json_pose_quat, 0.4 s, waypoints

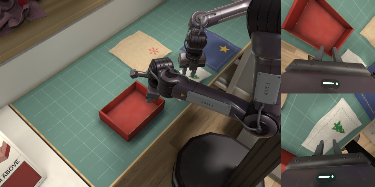R 345 4 58, 0 -1 -100, -70 -72 0, 30. L 364 255 118, 21 -5 -98, 51 -85 15, 30. Base. Camera -25 783 979, 39 -47 -79, -74 -67 3
{"right": {"position": [0.345, 0.004, 0.058], "rotation": [0.003, 0.926, -0.376, 0.003], "gripper": 0.030}, "left": {"position": [0.364, 0.255, 0.118], "rotation": [0.051, 0.957, 0.271, 0.093], "gripper": 0.030}, "base": [0.000, 0.000, 0.000]}

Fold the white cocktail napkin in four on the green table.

{"right": {"position": [0.349, 0.060, 0.054], "rotation": [0.013, 0.985, -0.173, 0.020]}, "left": {"position": [0.365, 0.293, 0.117], "rotation": [0.045, 0.992, 0.050, 0.106]}}
